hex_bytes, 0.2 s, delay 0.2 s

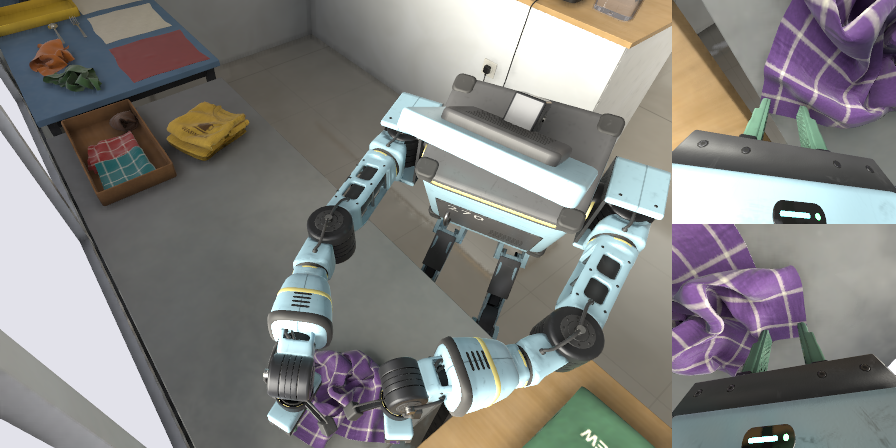R -76 932 287, -1 100 1, -50 1 -86, 38. L 111 934 272, 1 100 0, 1 0 100, 38. Base. Camera 954, 0 76 65, 100 0 0

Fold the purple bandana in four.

800800828800800800A827FE7FF82E800800800A78800800800
